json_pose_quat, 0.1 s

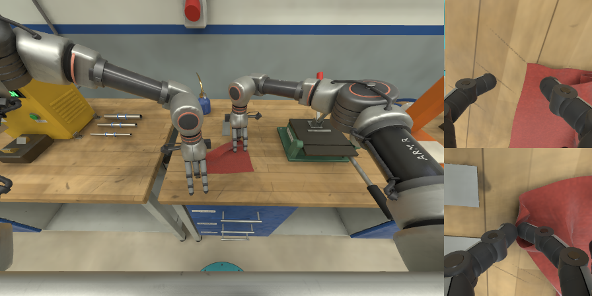R 637 -68 33, 0 0 -100, -99 -14 0, 0, tips 0 -10 146, 23 78 145, 0 7 148, -23 78 145. L 438 88 72, 0 0 -100, 99 14 0, 40, tips 0 30 145, 23 -100 132, 0 -28 147, -23 -100 132. Base. Head 0 48. Camera 128 0 521, 67 0 -74, 0 -100 0
{"right": {"position": [0.637, -0.068, 0.033], "rotation": [0.001, -0.756, 0.654, -0.001], "gripper": 0.000, "thumb": [0.000, -0.010, 0.146], "index": [0.023, 0.078, 0.145], "middle": [0.000, 0.007, 0.148], "ring": [-0.023, 0.078, 0.145]}, "left": {"position": [0.438, 0.088, 0.072], "rotation": [0.002, -0.655, -0.756, 0.000], "gripper": 0.040, "thumb": [0.000, 0.030, 0.145], "index": [0.023, -0.100, 0.132], "middle": [0.000, -0.028, 0.147], "ring": [-0.023, -0.100, 0.132]}, "base": [0.000, 0.000, 0.000], "head": [0.001, 0.839]}

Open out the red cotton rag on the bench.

{"right": {"position": [0.638, -0.068, 0.034], "thumb": [0.000, 0.007, 0.137], "index": [0.023, 0.079, 0.144], "middle": [0.000, -0.019, 0.133], "ring": [-0.023, 0.079, 0.144]}, "left": {"gripper": 0.039, "thumb": [0.000, 0.028, 0.145], "index": [0.023, -0.104, 0.128], "middle": [0.000, -0.027, 0.146], "ring": [-0.023, -0.103, 0.128]}, "head": [-0.001, 0.839]}
